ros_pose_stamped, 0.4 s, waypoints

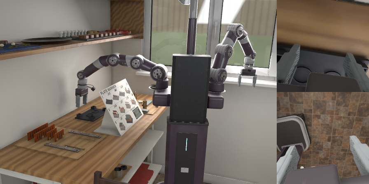R 303 -450 236, 0 0 -100, 0 -100 0, 94. L 149 753 73, 2 7 -100, 96 -28 -1, 80. Base. Camera -1830 148 717, 96 9 -26, 10 -99 2
right_pose: {position: {x: 0.3027, y: -0.4497, z: 0.2362}, orientation: {x: -1.000, y: 0.000, z: 0.000, w: 0.000}}
right_gripper: {position: 0.0940}
left_pose: {position: {x: 0.1491, y: 0.7530, z: 0.0729}, orientation: {x: -0.800, y: -0.599, z: -0.028, w: 0.025}}
left_gripper: {position: 0.0804}
base: {forward: 0.0000, left: 0.0000, turn_left: 0.000}

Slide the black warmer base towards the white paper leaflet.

right_pose: {position: {x: 0.3038, y: -0.4510, z: 0.2353}, orientation: {x: -1.000, y: 0.000, z: 0.001, w: 0.000}}
left_pose: {position: {x: 0.1469, y: 0.7554, z: 0.0695}, orientation: {x: -0.798, y: -0.601, z: -0.029, w: 0.029}}
base: {forward: 0.0007, left: 0.0000, turn_left: 0.000}
